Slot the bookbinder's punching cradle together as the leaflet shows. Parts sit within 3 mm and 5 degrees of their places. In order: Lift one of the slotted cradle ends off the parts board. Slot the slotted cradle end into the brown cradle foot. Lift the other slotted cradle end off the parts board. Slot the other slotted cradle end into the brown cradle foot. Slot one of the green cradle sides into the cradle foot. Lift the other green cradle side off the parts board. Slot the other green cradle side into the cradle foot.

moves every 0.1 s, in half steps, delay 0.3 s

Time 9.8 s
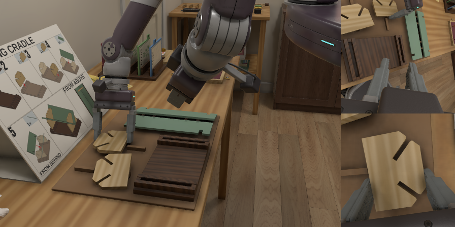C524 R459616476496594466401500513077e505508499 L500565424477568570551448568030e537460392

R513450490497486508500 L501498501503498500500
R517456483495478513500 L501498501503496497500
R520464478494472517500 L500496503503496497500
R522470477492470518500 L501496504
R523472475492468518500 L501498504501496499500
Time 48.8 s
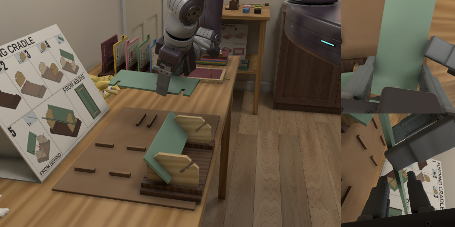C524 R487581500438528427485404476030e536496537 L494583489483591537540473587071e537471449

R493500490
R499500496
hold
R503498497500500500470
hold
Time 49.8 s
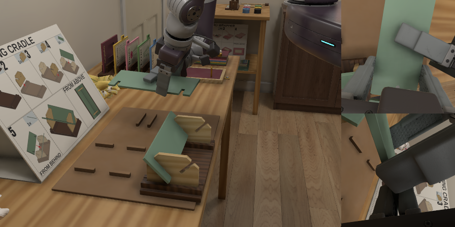C524 R481583493437528427484404476009e531500530 L494583489483591537541473587071e537471449

hold
hold
L506490494
L507480490
R502498496500502500500 L512470478501500499500
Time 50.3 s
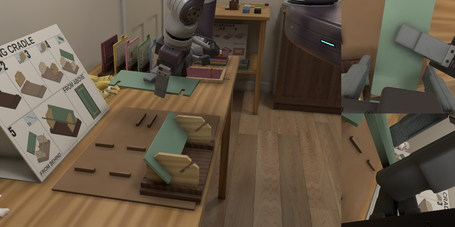C524 R482583493437528427485404476009e531500530 L493582489483591537541473587086e537471449

R505500490501506499500 L516464465500500497500
R508504482502514496500 L521464452500498494500
R511506471499522493500 L526468443502498493500
R515508461499530490500 L529470437503498492500
R520508457502534490500 L527472436502498490500
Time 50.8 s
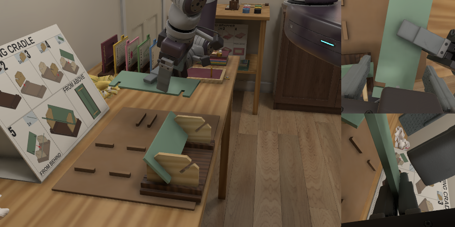C524 R482584492435529429483404476009e531499529 L495576484484591537540472587086e539466446

R525506454505534490500 L530472436502498490500
R530502453506534489500 L530472436500498492500
R534498454507534487500 L530472436500498492500
R538494453510534488500 L529474437502498490500
R539490452512534489500 L527474436502498490500
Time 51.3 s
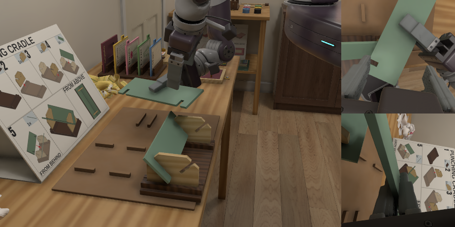C524 R486586482422536450469407481009e532497513 L502569468490592539536467587086e541456435

R538488450512536489500 L527472436500498492500
R538488450512536489500 L529472437500498492500
R539490452512534489500 L529472437502498490500
R542490452509534489500 L527472438502498490500
R542490452509536489500 L527472438500498492500
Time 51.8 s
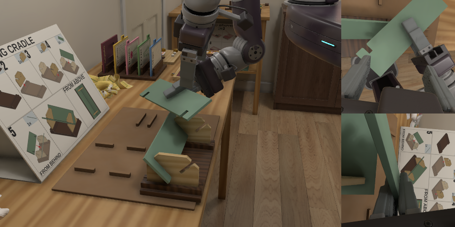C524 R495585470415549479454413485009e541488483 L509561452496592540532464588086e545449424

R542490452510536488500 L527472438499498490500
R544490450509534486500 L527472438500498489500
R544496450509534486500 L527472438502498490500
R545506452506534486500 L526472440500498492500
R549522453503534486500 L524476447500498492500
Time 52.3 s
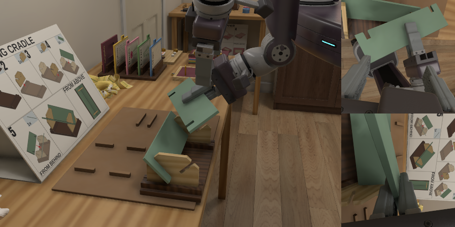C524 R506582458419557511442419492009e557481460 L515554436502591541527460588086e551443414

R551534457499534484500 L520480457
R539542466496528487500 L515486472500500494500
R523542475496522490500 L509492486
R506532489497512494500 L504496496
R496520498497506497500
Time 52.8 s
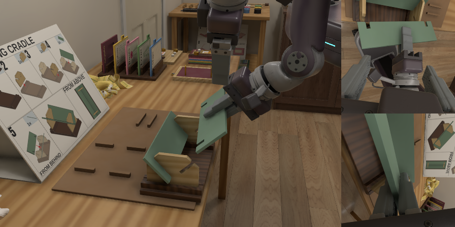C524 R518587446433566535432427508009e564483447 L521548422507590543522457587086e556440405

hold
hold
hold
hold
hold
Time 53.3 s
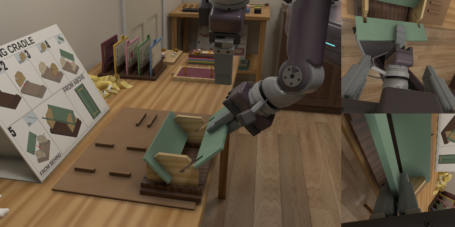C524 R519593443439569540431429515009e563489443 L522548421508590543522457587086e557439404

hold
R501500504 L501498507
hold
R501498504
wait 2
R498500504
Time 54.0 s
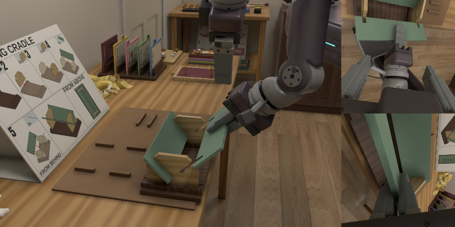C524 R519593444439568540431429515009e563489443 L522548421508590543522457587086e557439405

R497500506
R496500507
R496502507
R491508508
R487512507
R484514507
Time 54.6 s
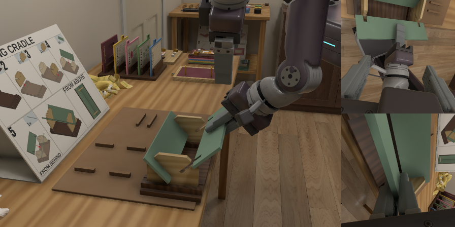C524 R518593444439568540431429515009e562489443 L522548421508590543522457587086e557439405

R483516505
R486514505
R489512503500498500500
R490512504
R489512505
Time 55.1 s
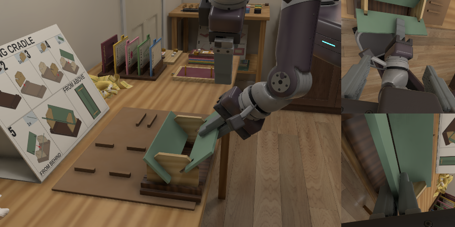C524 R515597446439568540431429515009e559492444 L521548421508590543522457587086e557439405

R489512505
R489512505
R489512505
R489512505
R490510504
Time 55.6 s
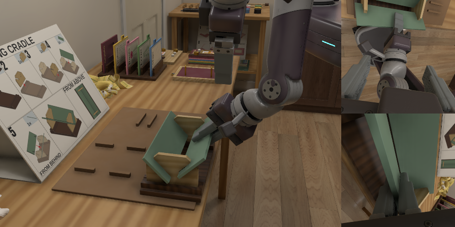C524 R511601446439569539431429515009e557496444 L522548421508590543522457587086e557439405

R491508503
R494504503
hold
hold
hold
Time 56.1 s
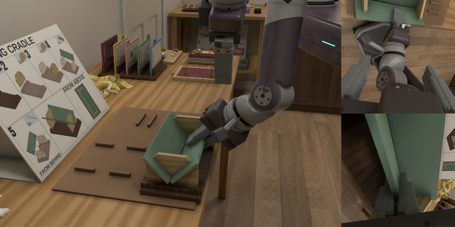C524 R508604447439568540431430515009e554499444 L522548421508590543522457587086e557439405

R500500503500500500520
hold
hold
hold
R506494500 L503498503
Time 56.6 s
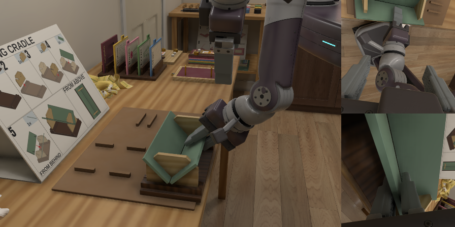C524 R508604447439568540431430515015e554499444 L522548421508590543522457587086e556439405

R511488495
R522476488
R534464481
R542450477
R545438474
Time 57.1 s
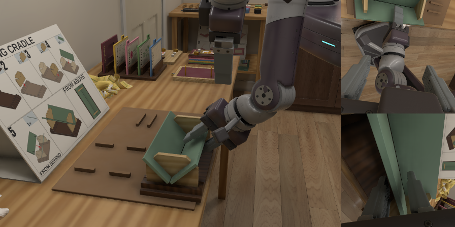C524 R509603446439568540431430515029e555499444 L522548421508590543522457587086e557439405

R540432476
R534428481
R526436487
R517452492
R510470499
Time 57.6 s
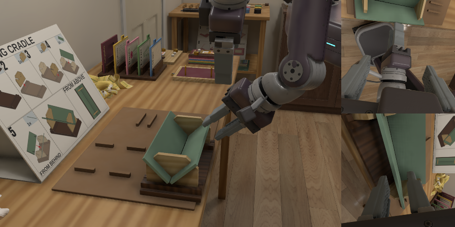C524 R519588440439568539431429514029e563487443 L522548421508590543522457587086e556439405

hold
hold
hold
R501498501
hold
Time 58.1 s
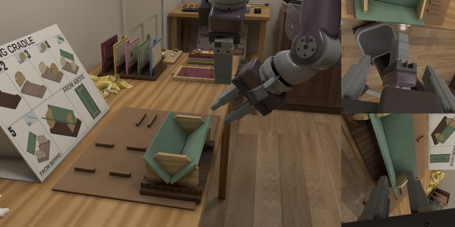C524 R522580438439568540431429515029e567478444 L521548421508590543522457587086e556439405

hold
hold
hold
hold
hold
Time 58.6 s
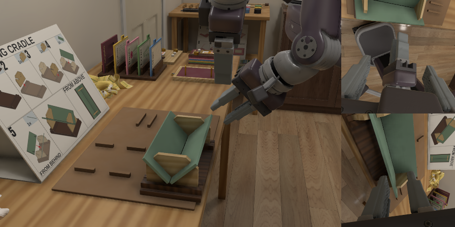C524 R522580438439568540431429515029e567478444 L521548421508590543522457587086e556439405

hold
